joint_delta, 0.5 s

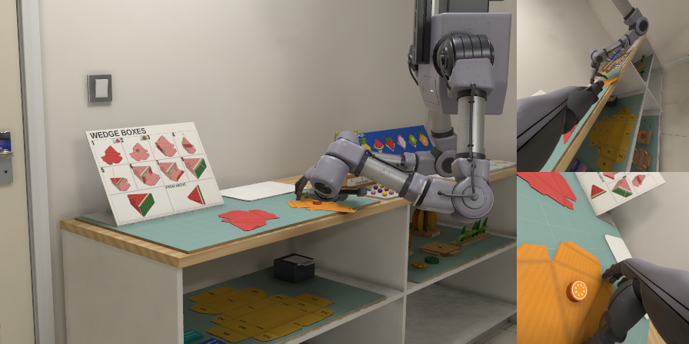R joints -20 12 119 -15 -67 19, 362 -390 821, -5 -26 -96, 97 -25 2, 96, tips 15 -15 120, 26 107 123, 5 109 123, -17 110 119, -41 106 101. L joints -3 21 119 78 -94 -65, 354 168 875, 0 -34 -94, 0 94 -34, 28, tips 56 -104 74, 30 -140 101, 5 -153 102, -20 -144 98, -44 -120 88. Torso joints 472. Base. Camera 474 1899 1297, 4 -99 -17, -100 -4 0

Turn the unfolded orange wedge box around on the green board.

R490569514679568310500t500501500i500499500m500501500r500500500l500500500 L499502501501501500500t500500500i500497496m500500500r500500500l499498497 B500500500
